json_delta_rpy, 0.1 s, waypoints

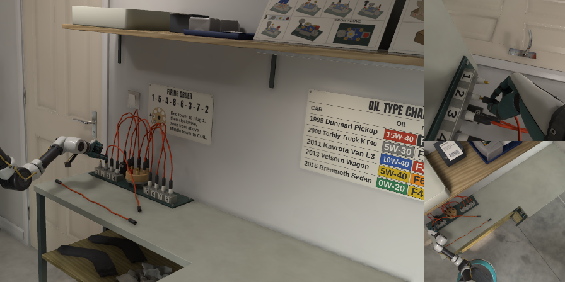R 683 -323 906, 66 -56 -50, 68 73 9, 3, tips 14 33 124, 16 57 126, 6 45 63, -10 43 55, -22 42 51. Base. Camera -1203 -1607 1595, 90 35 -25, 37 -93 6

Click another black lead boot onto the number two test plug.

{"arm": {"position": {"x": 0.0, "y": -0.2, "z": -3.9}, "rotation": {"roll": 0.0, "pitch": 0.5, "yaw": 0.0}, "grip": 0.00, "thumb": {"thumb_x": 5.0, "thumb_y": 32.0, "thumb_z": -15.0}, "index": {"index_x": 6.0, "index_y": -31.0, "index_z": -17.0}, "middle": {"middle_x": 0.0, "middle_y": 0.0, "middle_z": 0.2}, "ring": {"ring_x": 0.6, "ring_y": -0.5, "ring_z": 0.8}, "little": {"little_x": 0.6, "little_y": 0.0, "little_z": 0.5}}, "base": {"forward": -0.2, "left": -0.7, "turn_left": 0.0}}
